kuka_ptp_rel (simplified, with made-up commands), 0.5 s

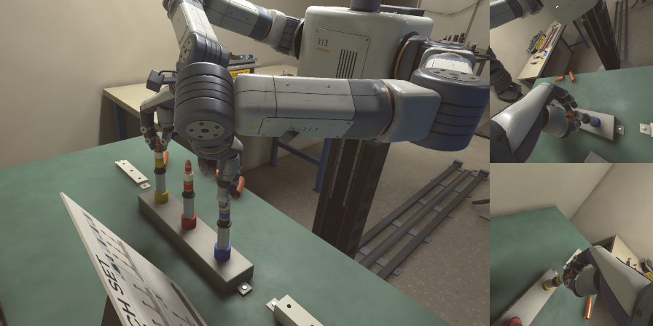R joints 107 13 -113 86 85 -102 141, 578 -103 185, 1 0 -100, 29 -96 0, 2, tips 14 38 124, 24 56 125, 6 54 125, -10 43 56, -22 42 51. L joints 90 24 -89 58 126 -99 -102, 577 126 182, 0 -1 -100, 75 66 -1, 23, tips 15 -28 124, 24 -66 125, 6 -66 125, -10 -40 66, -21 -39 60. Torso joints 692. Base. Camera 879 489 502, -60 -64 -48, -75 66 7

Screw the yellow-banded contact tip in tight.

R: PTP_REL {A1 1.35, A2 3.86, A3 -0.25, A4 7.31, A5 -6.30, A6 5.87, A7 -10.35}
R: GRIP(10.8)
R: SET_thumb({thumb_x -3.5, thumb_y -16.7, thumb_z 4.1})
R: SET_index({index_x 2.0, index_y 12.7, index_z 3.1})
R: SET_middle({middle_x -0.3, middle_y 7.7, middle_z 0.5})
L: PTP_REL {A1 0.02, A2 0.02, A3 0.00, A4 0.11, A5 0.00, A6 0.04, A7 0.08}
L: GRIP(22.8)
